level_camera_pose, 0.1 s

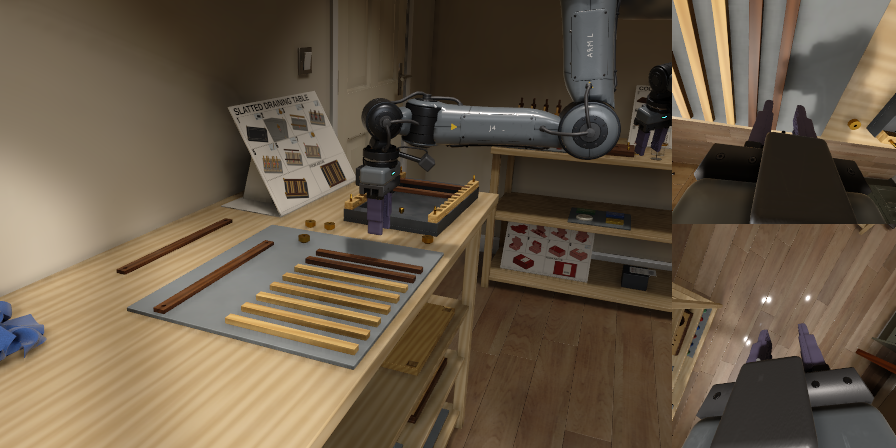R 857 325 1601, 9 94 34, 96 -18 22, 40. L 87 379 1100, 0 100 1, 42 -1 91, 31. Base. Camera 469, 0 32 95, 100 0 0
R714581650509594534596482522040 L522595525500600501542499591031 B500500500

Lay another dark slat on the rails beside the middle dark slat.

L521601523500600500542500591031
